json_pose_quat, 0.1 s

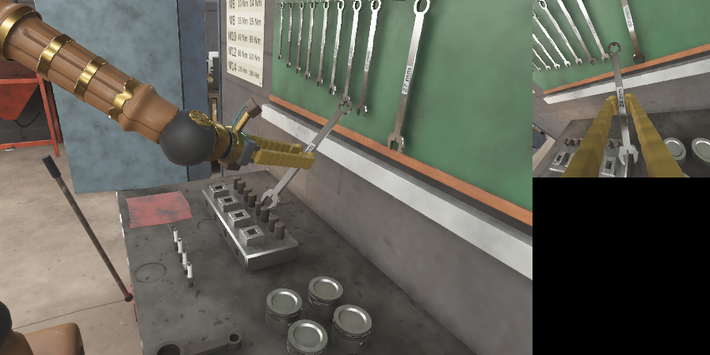R 756 -83 392, 89 31 -33, 25 -94 -23, 19. Camera 345 -759 689, 39 82 -41, 91 -42 4
{"arm": {"position": [0.756, -0.083, 0.392], "rotation": [0.167, -0.814, -0.038, -0.554], "gripper": 0.019}}

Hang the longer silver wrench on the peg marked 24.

{"arm": {"position": [0.785, -0.076, 0.435], "rotation": [0.163, -0.762, -0.048, -0.625], "gripper": 0.000}}
